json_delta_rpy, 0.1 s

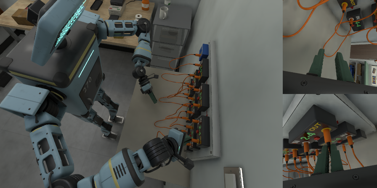R 621 -218 287, 63 45 -63, 0 -81 -59, 6. L 455 22 105, 65 -58 -50, -1 -66 76, 25. Base. Camera 450 -366 896, -10 46 -88, 97 22 0

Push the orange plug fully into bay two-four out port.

{"right": {"position": {"x": 1.5, "y": 0.0, "z": 0.0}, "grip": 0.00}}
